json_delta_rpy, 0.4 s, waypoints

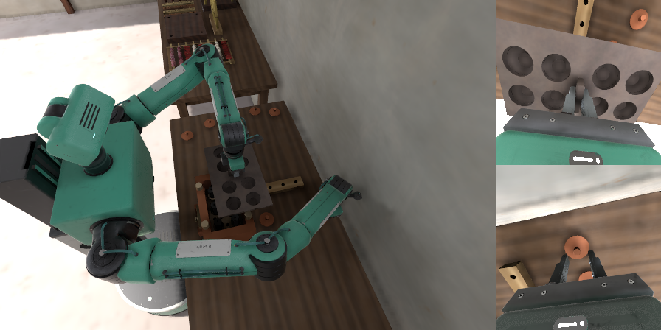R 778 -160 809, 0 0 -100, -1 -100 0, 39. L 451 10 986, 0 0 -100, 3 -100 0, 12. Base. Camera 373 -503 1788, 13 55 -83, 97 -24 0

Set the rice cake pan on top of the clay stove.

{"right": {"position": {"x": -0.5, "y": 0.6, "z": 0.5}, "rotation": {"roll": 0.1, "pitch": 0.1, "yaw": 0.3}}, "left": {"position": {"x": -55.7, "y": -55.8, "z": 5.9}, "rotation": {"roll": -0.4, "pitch": 0.1, "yaw": -1.2}, "grip": 0.00}, "base": {"forward": 0.5, "left": -0.1, "turn_left": 0.0}}
